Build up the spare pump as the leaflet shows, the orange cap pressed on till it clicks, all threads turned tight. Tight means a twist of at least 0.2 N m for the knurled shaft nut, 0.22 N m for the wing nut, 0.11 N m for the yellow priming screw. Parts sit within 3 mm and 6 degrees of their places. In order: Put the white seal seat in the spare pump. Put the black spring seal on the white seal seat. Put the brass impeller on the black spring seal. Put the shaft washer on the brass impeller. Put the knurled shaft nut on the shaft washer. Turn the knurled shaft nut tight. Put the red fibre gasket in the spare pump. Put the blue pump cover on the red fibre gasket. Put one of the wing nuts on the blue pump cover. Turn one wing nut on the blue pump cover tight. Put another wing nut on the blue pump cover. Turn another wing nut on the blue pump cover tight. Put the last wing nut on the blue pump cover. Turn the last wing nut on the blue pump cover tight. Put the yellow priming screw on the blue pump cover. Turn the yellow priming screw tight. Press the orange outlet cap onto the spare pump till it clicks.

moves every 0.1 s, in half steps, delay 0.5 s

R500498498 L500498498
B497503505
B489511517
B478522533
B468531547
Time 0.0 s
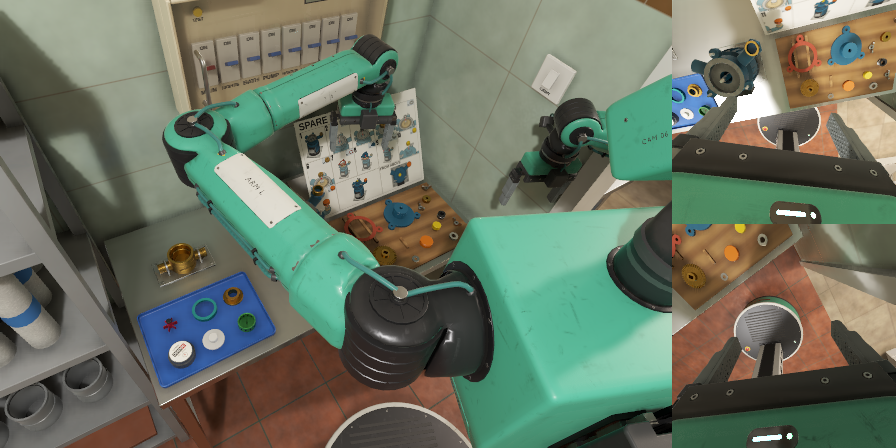C550 R628670414500600499599500516110e718625395 L530661440500600500599500516110e462615378

B461537558
B457540564
B457541565
B461537559
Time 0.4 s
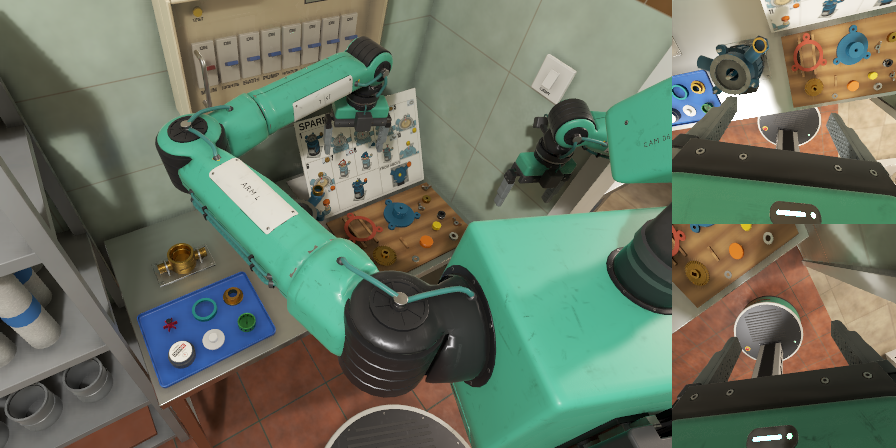C550 R623671413499600499598501519110e715625395 L525661436499600499598501519110e458615373

B468531549
B476523537
B487513521
B497505511
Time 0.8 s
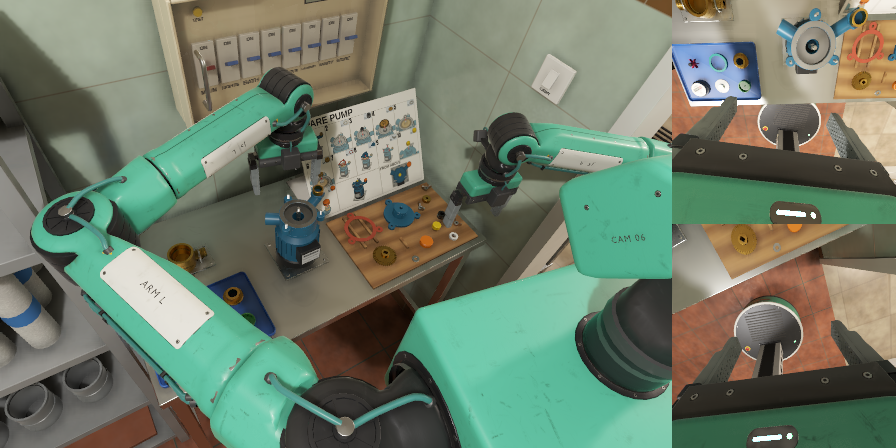C550 R587670395500600500593500536110e685625396 L487661400500600500593500536110e435615332

B503503517
B506505532
B508508548
B510511559
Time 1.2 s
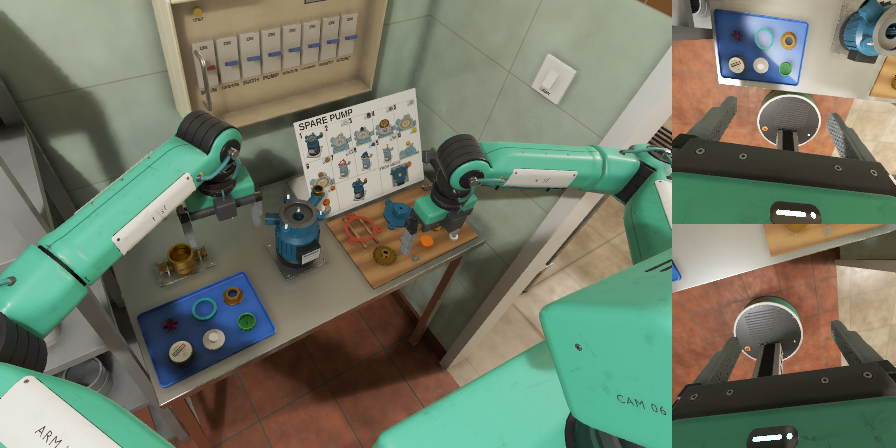C550 R565670379501600500588499547110e659625392 L464661371500600500588499548110e421615294

B511513567
B511514570
B510513568
B509511561
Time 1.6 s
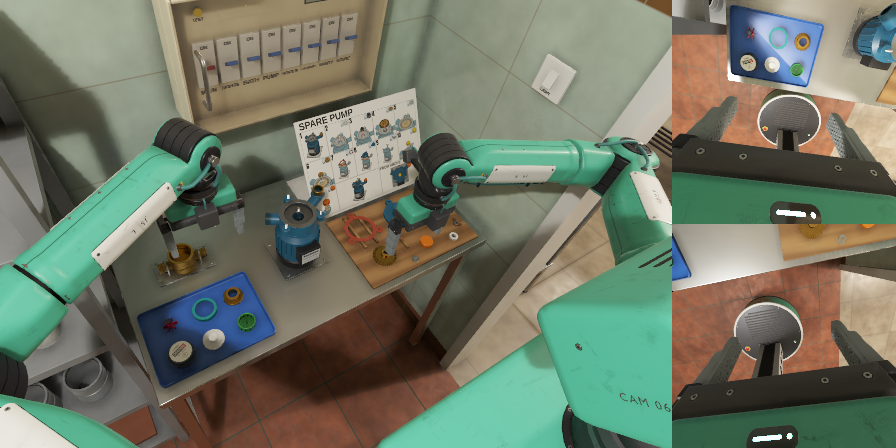C550 R556671381500600499585501553110e648625396 L456661366500600499584501554110e418615284

B508509550
B506507536
B503504520
hold
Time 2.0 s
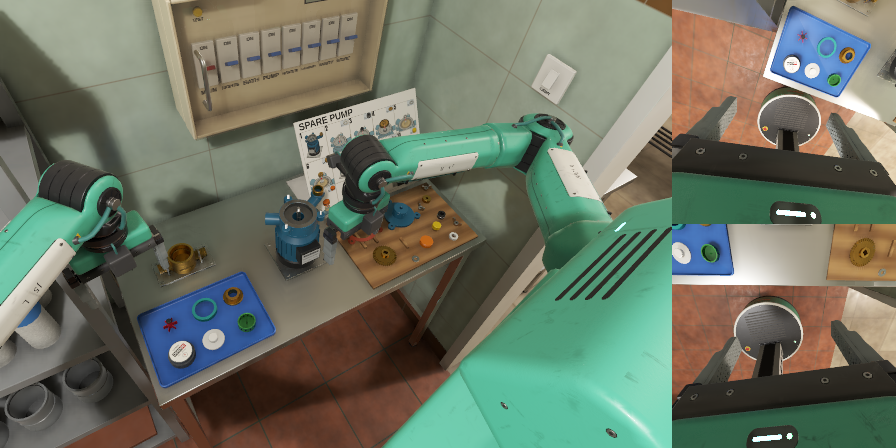C550 R523670375501600500572500569110e613625409 L428661341500600500572500569110e408615255

hold
hold
hold
hold
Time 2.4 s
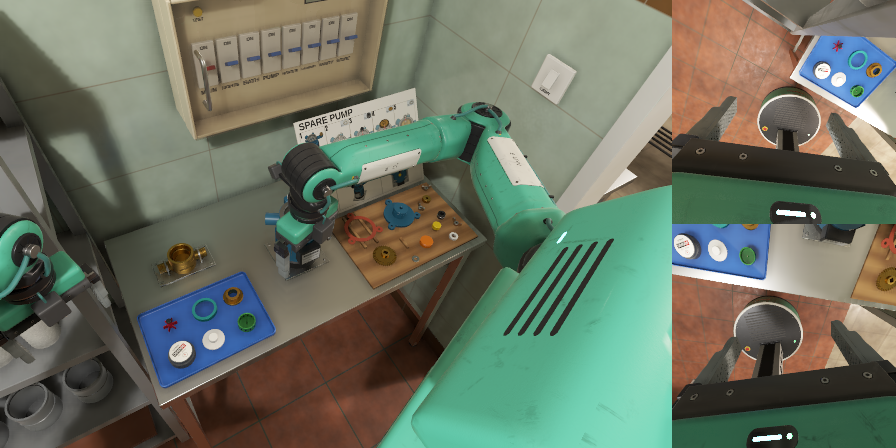C550 R503670368501600500563500578110e585625415 L414661322500600500562500578110e405615231

hold
hold
hold
hold
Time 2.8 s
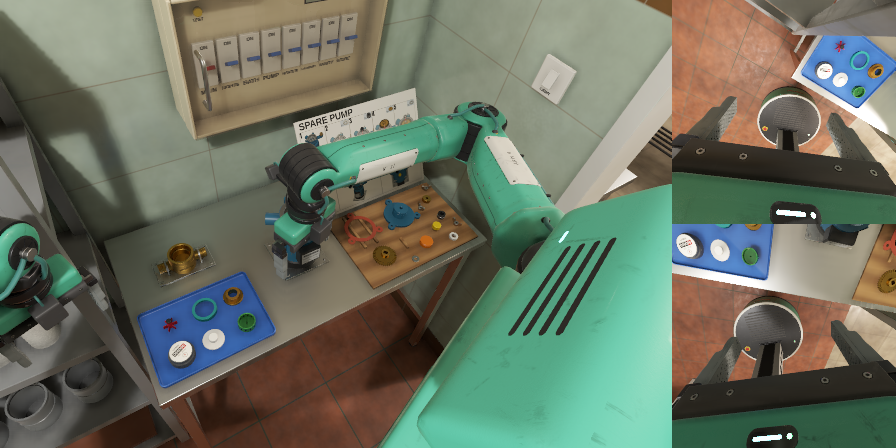C550 R503670368500600500562500578110e583625415 L414661322500600500562500578110e405615229

R502506498e498508500 L502506498e500510504
R500518498e498520500 L500518498e500522504
R500532498e498534500 L500532498e500534504
R500542498e498542500 L502542498e500540504
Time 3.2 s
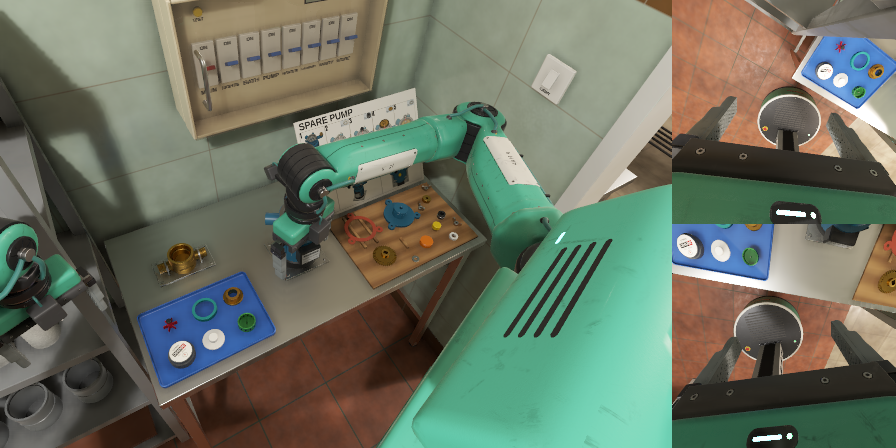C550 R503670368501600500562500578110e583625415 L414661321500600500562500578110e405615229

R502552498e498548500 L502552498e500548504
R502550498e498548500 L502548498e500548504
R502546498e498550500 L502546498e500548504
R502540498e498548500 L502542498e500546504
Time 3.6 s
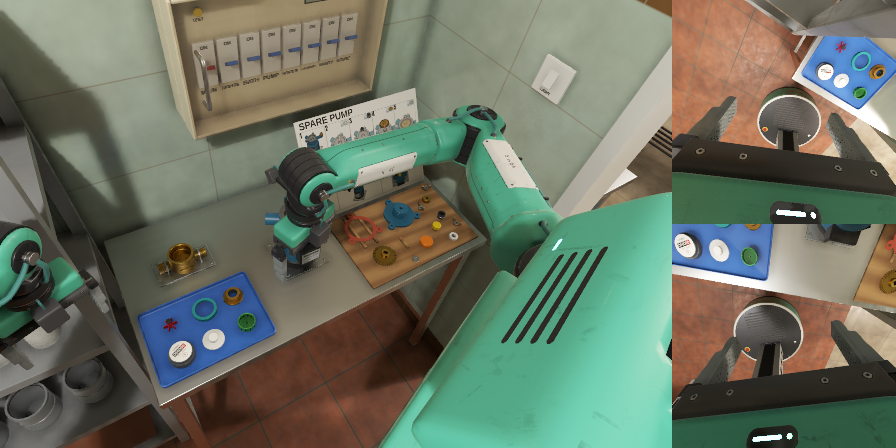C550 R503673368500600500562500578110e583627415 L414664322500600500562500578110e405617230

R502544498e498548500 L502544498e500548504
R502544498e498546500 L502542498e500548504
R502546498e498548500 L502544498e500548504
R502544498e498548500 L502546498e500548504
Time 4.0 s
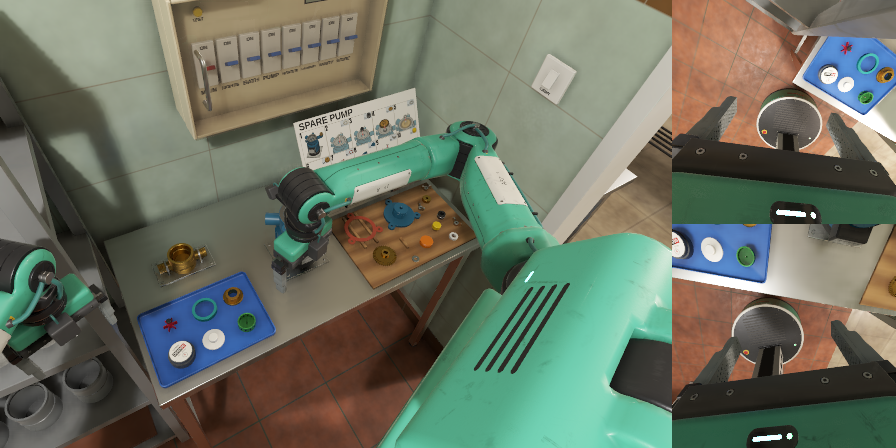C550 R503684368501600500562500578110e583637415 L414674322500600500562500578110e405626229

R502544498e498548500 L502544498e500548504
R502544498e498546500 L500544498e500548504
R502544498e498546500 L500544498e500548504
R500540498e496546500 L502540498e500546504
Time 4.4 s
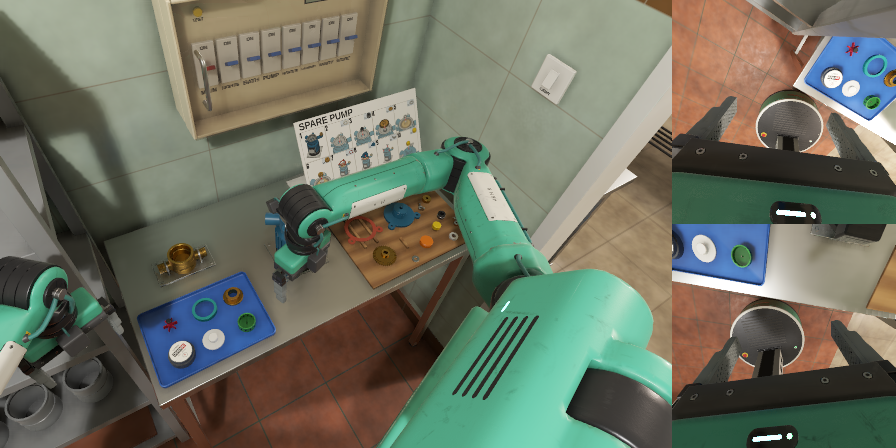C550 R503694368500600500562500578110e583647415 L414684322500600500562500578110e405636229

R500532498e496544500 L502532498e500542504
R500520500e496530500 L502520498e500530504
R502508498
L502500498
